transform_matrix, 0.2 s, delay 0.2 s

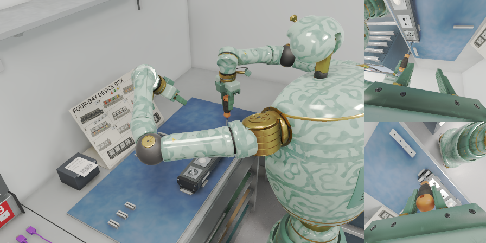R 448 58 212, 1 -1 -100, -100 9 -1, 33. L 512 254 285, 12 -67 -73, 98 17 0, 55. Base. Camera -416 778 904, 72 -41 -56, -54 -84 -8
right matrix: -0.094 -0.995 0.013 0.448 -0.996 0.094 -0.006 0.058 0.005 -0.014 -1.000 0.212; gripper: 0.033
left matrix: -0.130 0.985 0.115 0.512 0.723 0.174 -0.668 0.254 -0.678 -0.003 -0.735 0.285; gripper: 0.055
base: 0.000 0.000 0.000

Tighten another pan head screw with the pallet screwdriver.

right matrix: 0.215 -0.977 0.005 0.447 -0.977 -0.215 0.000 0.058 0.001 -0.005 -1.000 0.218; gripper: 0.000
left matrix: -0.130 0.985 0.115 0.512 0.723 0.174 -0.669 0.255 -0.678 -0.004 -0.735 0.285
